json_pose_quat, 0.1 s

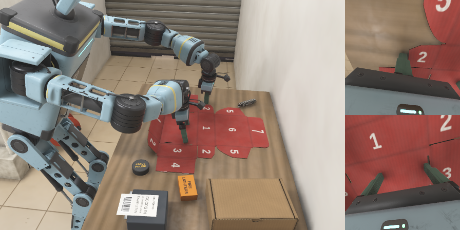R 549 -46 16, 18 0 -98, -2 -100 0, 109. L 640 203 13, -1 4 -100, -20 -98 -3, 0. Base. Camera 560 -1042 799, -6 82 -58, 100 7 1
{"right": {"position": [0.549, -0.046, 0.016], "rotation": [0.001, 0.996, -0.009, 0.092], "gripper": 0.109}, "left": {"position": [0.640, 0.203, 0.013], "rotation": [0.018, -0.995, 0.101, 0.009], "gripper": 0.000}, "base": [0.000, 0.000, 0.000]}

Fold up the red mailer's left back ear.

{"right": {"position": [0.547, -0.047, -0.005], "rotation": [0.002, 0.996, -0.005, 0.087], "gripper": 0.110}, "left": {"position": [0.641, 0.201, 0.011], "rotation": [0.018, -0.995, 0.101, 0.011]}}
